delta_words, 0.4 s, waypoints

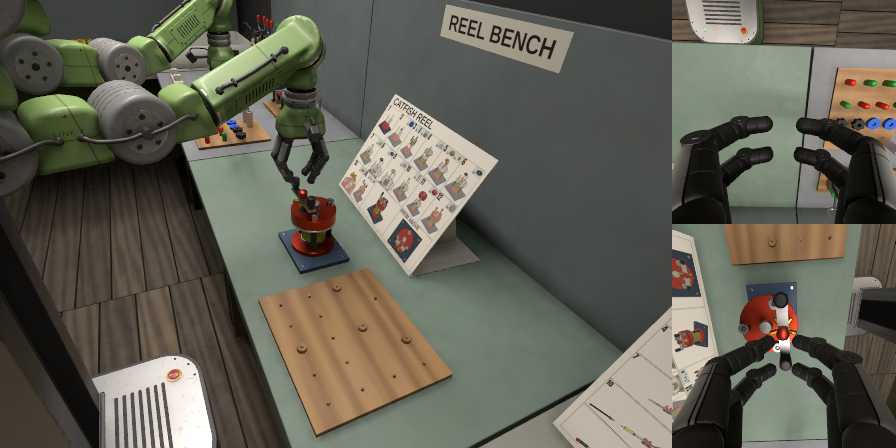R -53 397 740, 0 100 0, -92 0 -40, 18, tips 19 -17 147, 18 17 146, -18 16 146, -18 -17 146. L -297 384 1140, 0 100 0, -43 0 90, 22, tips 18 19 130, 18 -19 131, -18 -19 131, -18 19 131. Base. Camera 588, 3 57 82, 100 -6 0

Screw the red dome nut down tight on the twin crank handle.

R left 10 near 14 ccw 55 open 1t500501500i500500500m500500500r500500500 L right 0 close 1t500500500i500500500m500500500r500500500 B500500500
